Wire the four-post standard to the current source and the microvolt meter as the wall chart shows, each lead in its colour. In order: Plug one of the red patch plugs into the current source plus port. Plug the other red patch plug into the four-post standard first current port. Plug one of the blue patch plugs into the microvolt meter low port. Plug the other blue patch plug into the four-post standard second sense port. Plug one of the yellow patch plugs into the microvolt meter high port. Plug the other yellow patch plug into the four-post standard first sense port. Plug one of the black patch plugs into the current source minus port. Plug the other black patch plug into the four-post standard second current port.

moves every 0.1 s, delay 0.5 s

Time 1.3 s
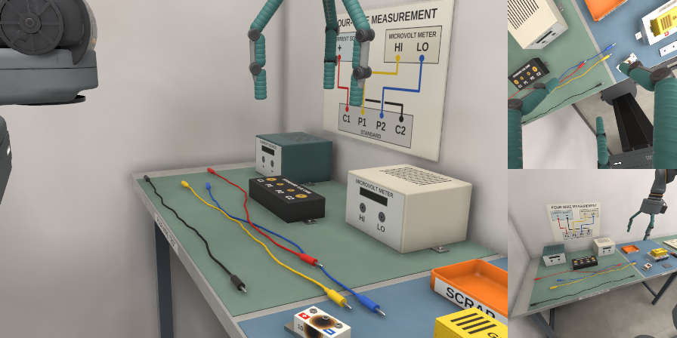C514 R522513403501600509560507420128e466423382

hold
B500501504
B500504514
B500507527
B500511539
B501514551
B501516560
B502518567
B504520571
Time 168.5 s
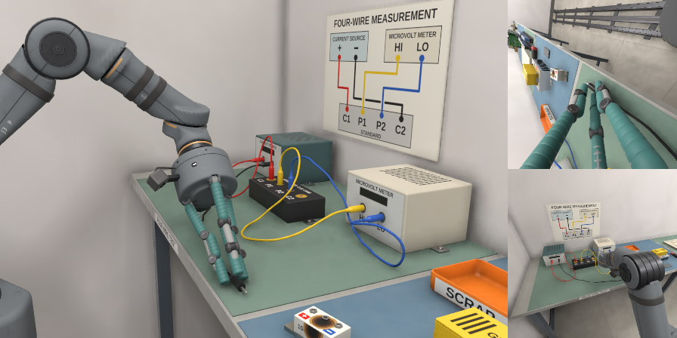C514 R493578403531567432407537494016e425497435

R503498500
R500493502
R498487505
R497484507
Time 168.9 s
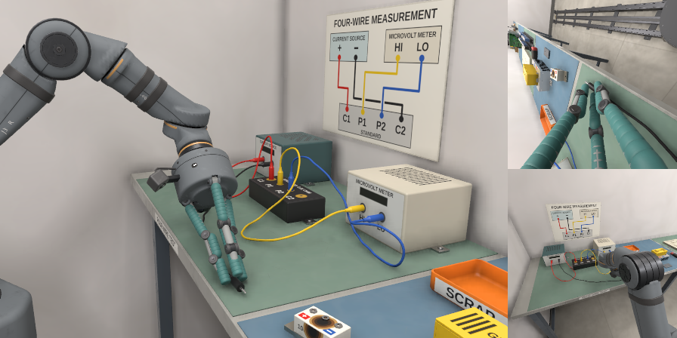C514 R494578403531566432407537494014e425497435

R496486508
R497491506
R499496503
R500499501
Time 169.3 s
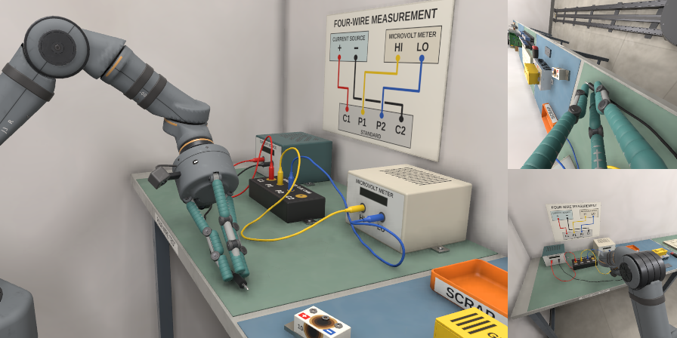C514 R494576404532567432407537494014e424496434

hold
hold
R500496504502501500500
R502491509505502500500
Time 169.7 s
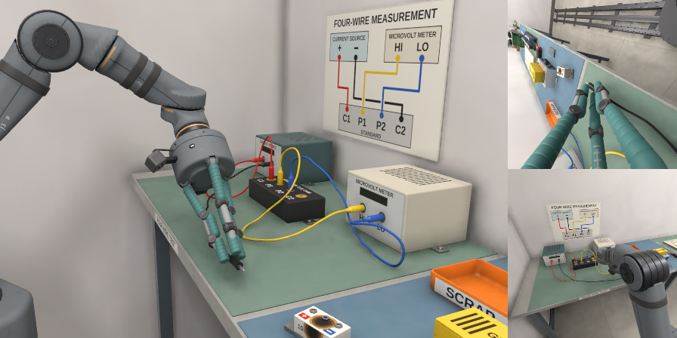C514 R493571407532567433408538494014e422494435

R506487517511505500500
R510485524517508500500
R514483531522510499500
R517482536526512499500
R519482539527513499500
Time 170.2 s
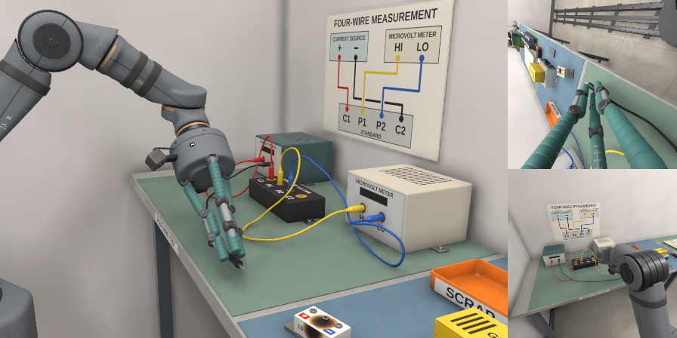C514 R493570408531567433407538495014e421494435

R521483540528512499500
R520483540528512498500
R520483539528512498500
R520484540528512498500e519505492
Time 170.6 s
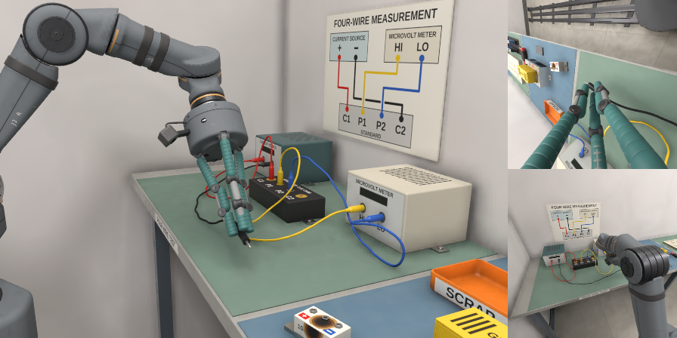C514 R497563418525581448408537514014e425491434

R520486540528512499500
R519487539527512499500
R519488538527512498500
R518491537526512498500
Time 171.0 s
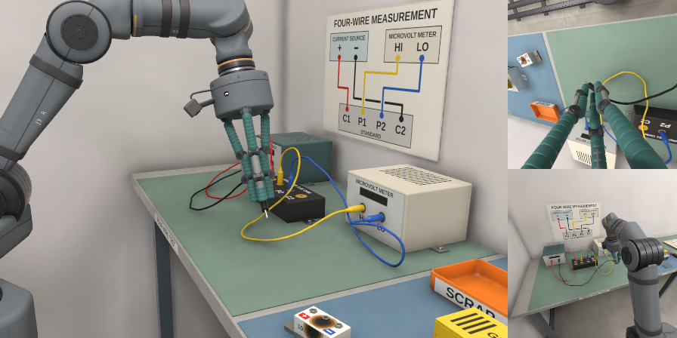C514 R504556433519595475413528541014e435491432

R517493536525512498500
R516498533524512498500
R514504529523511498500
R510516520518508499500
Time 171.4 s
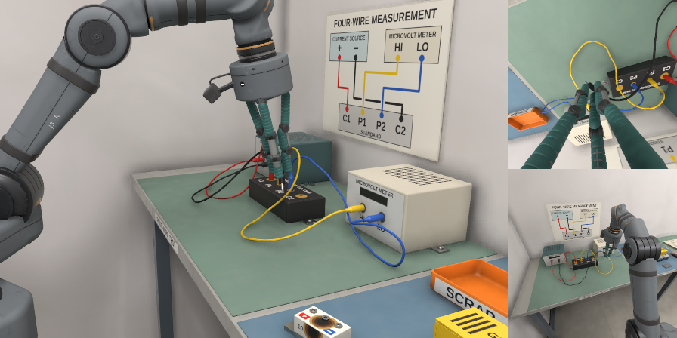C514 R514549453520597516425505566014e444493429

R506526511511505499500
R503526505505503499500e496513498
R500519502
R500511500
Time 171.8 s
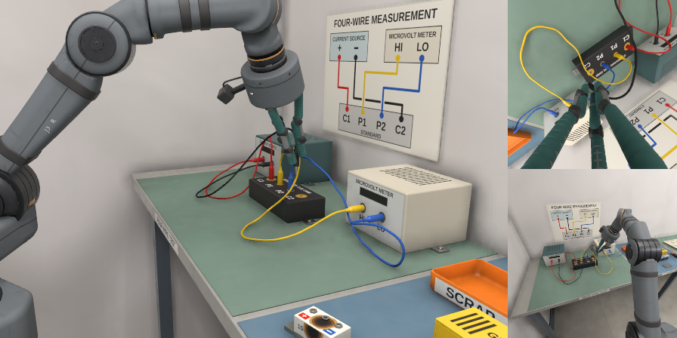C514 R521546468527585545438479575014e444496427

hold
hold
hold
hold
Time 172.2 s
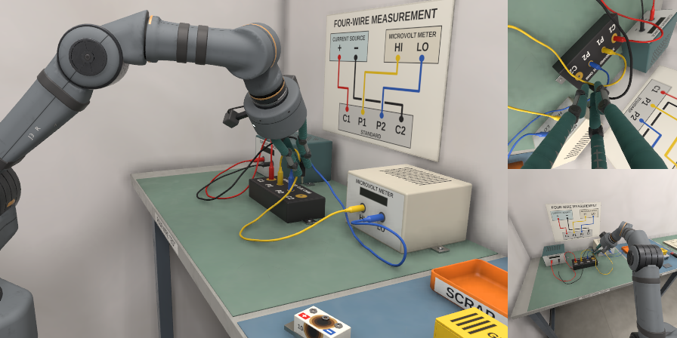C514 R524554474532575558444466575014e442501425

hold
hold
R499502500
R499504500
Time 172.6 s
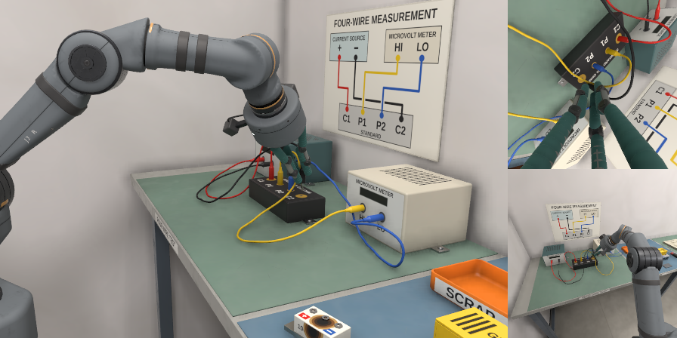C514 R524557474533575558444466576014e441502425

R499505500
R499505500
R500505500
R500505500
R500505500
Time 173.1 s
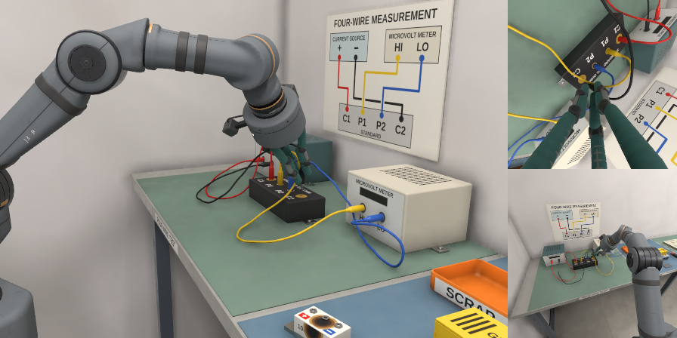C514 R524558474533575558444466576014e441502425

R500505500
R500504500
hold
hold
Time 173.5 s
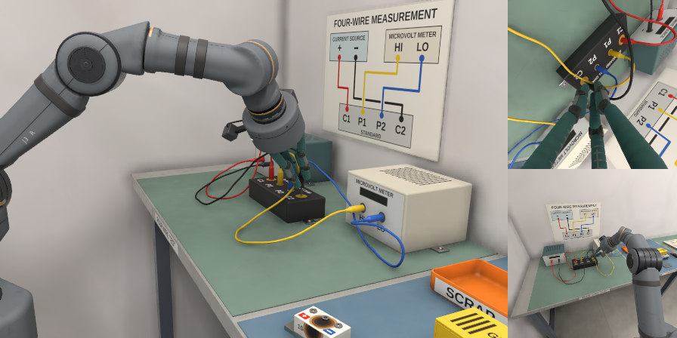C514 R524560474533575558444466576014e441502425

R500507500
R500511500
R500513501499500501500
R500513501498500502500
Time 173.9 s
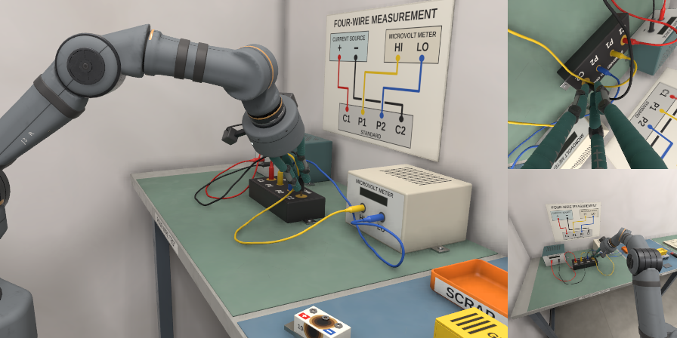C514 R524561474533575558444466576014e441503425

R501516501
R501518501497499503500
R501517501
R500519501
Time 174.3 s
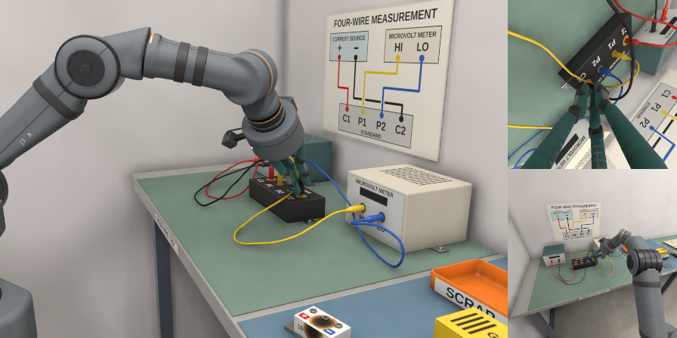C514 R524563474533574558444466575014e441504425

hold
R500518502
R500512501497500502500
R500505501498500502500
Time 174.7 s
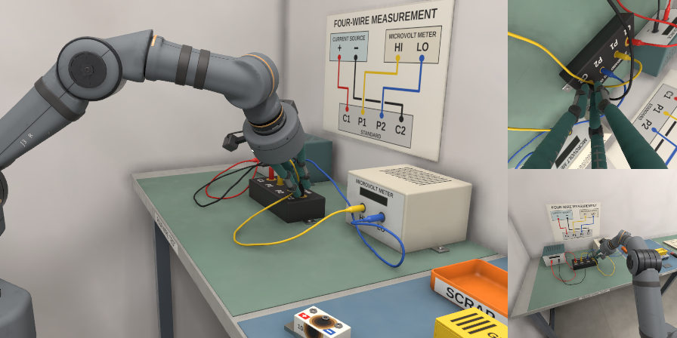C514 R524565474532575558444466575014e442504425

R500501501499500501500
R500498500
hold
hold
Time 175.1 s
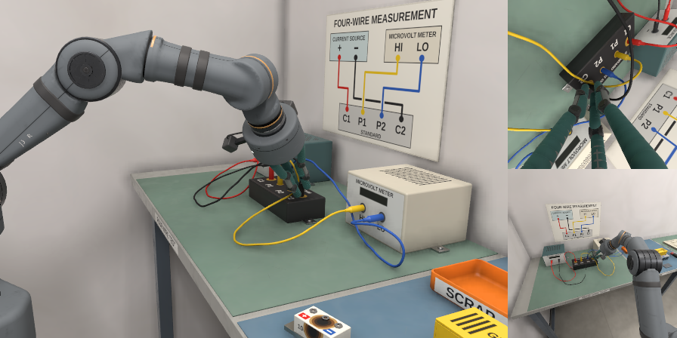C514 R524565474533574558443466575014e442505425

R499498500501500500512
hold
hold
hold
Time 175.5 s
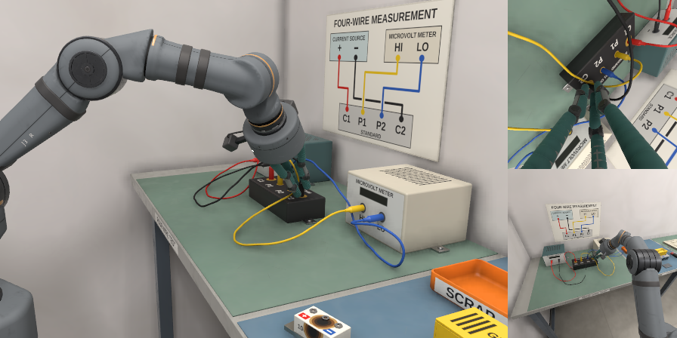C514 R524565474532575558444466575014e441504425

R500500500
R498497497
R496491493
R492481485
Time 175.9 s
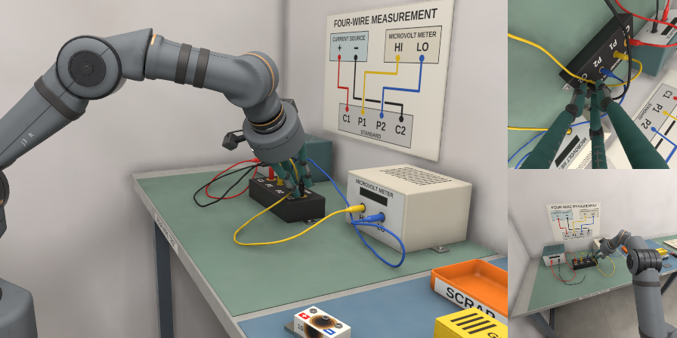C514 R524564474533575558444466575022e441504425

R488473478
R484467473
R481464471500500500516
R477464470
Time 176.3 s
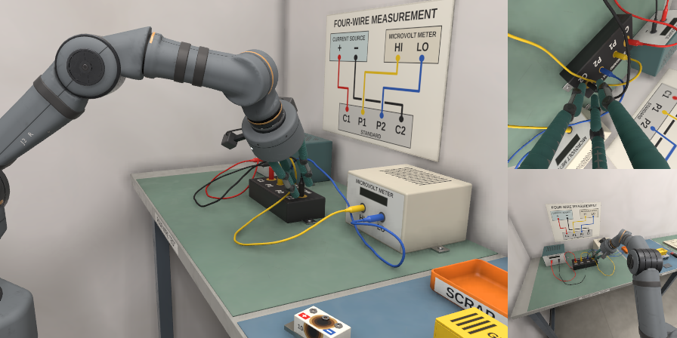C514 R523563473532575558444466575027e441503425

R473466471499500501533
R471472474
R473478479
R481485486
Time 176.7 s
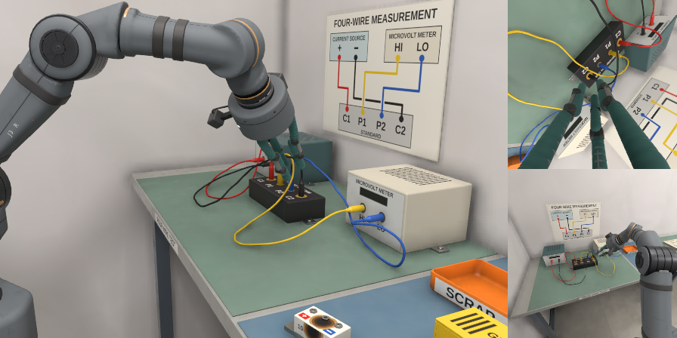C514 R519552465533574558444466575026e435497420

R489491492
R495497496
hold
hold
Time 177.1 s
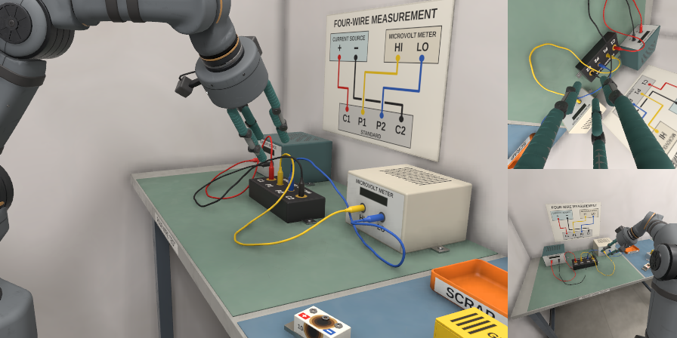C514 R506536451534574558444466576051e424489416

hold
hold
hold
hold
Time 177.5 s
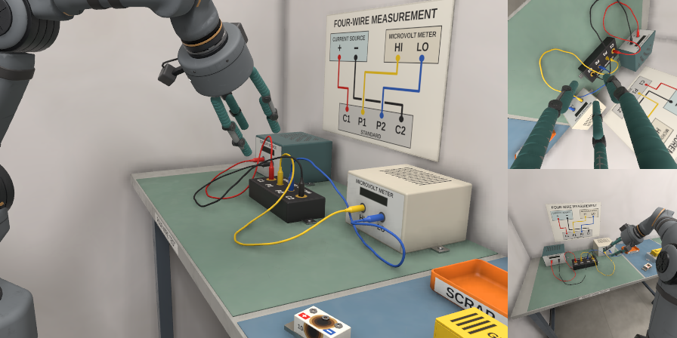C514 R501532448533575558444466576059e419487414

hold
hold
hold
hold
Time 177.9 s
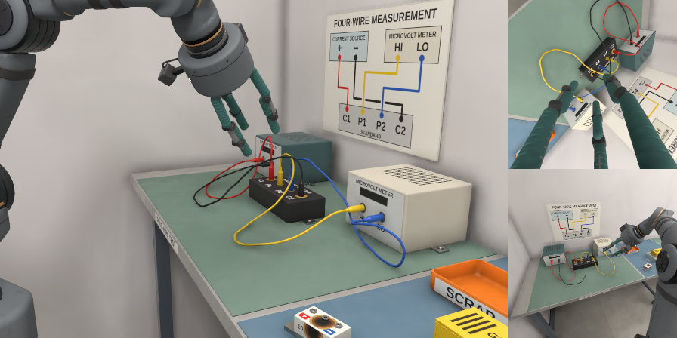C514 R501532448533575558444466576060e419487414

hold
hold
hold
hold
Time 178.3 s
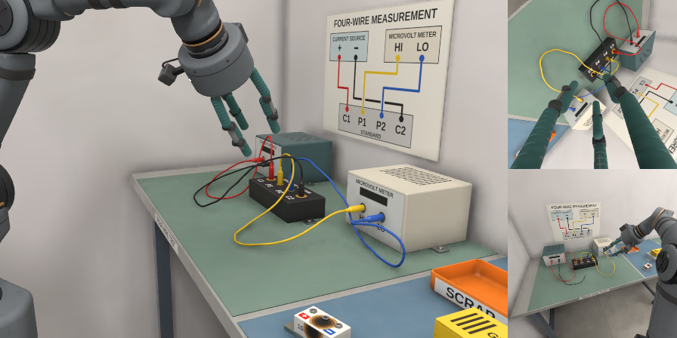C514 R501532448533575558444466576060e420487414

done
